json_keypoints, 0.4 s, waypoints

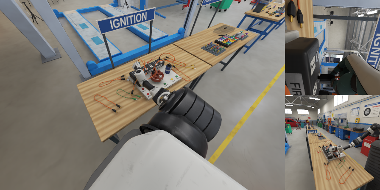R 521 -641 123, 15 -83 -53, 97 0 26, 0, tips 8 48 120, 15 65 126, 7 45 63, -10 43 56, -22 41 51. Base. Head -52 55. Camera 31 -56 737, 35 -45 -82, -79 -61 0
{"arm": {"points": [503.2, -540.7, 186.5, 511.2, -640.9, 120.0, 530.5, -640.8, 125.3], "thumb": [8.3, 48.2, 120.0], "index": [14.6, 65.4, 126.3], "middle": [6.6, 45.1, 62.9], "ring": [-9.8, 42.6, 55.7], "little": [-21.9, 41.4, 50.6]}, "base": [0.0, 0.0, 0.000], "head": [-0.913, 0.961]}

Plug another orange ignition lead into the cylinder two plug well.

{"arm": {"points": [500.7, -541.4, 163.7, 505.4, -640.2, 95.0, 524.9, -640.4, 99.5], "thumb": [18.7, 69.1, 108.8], "index": [21.7, 26.5, 108.2], "middle": [6.6, 45.1, 62.8], "ring": [-9.9, 42.8, 55.5], "little": [-21.5, 41.4, 50.6]}, "base": [-0.1, -0.1, -0.001]}
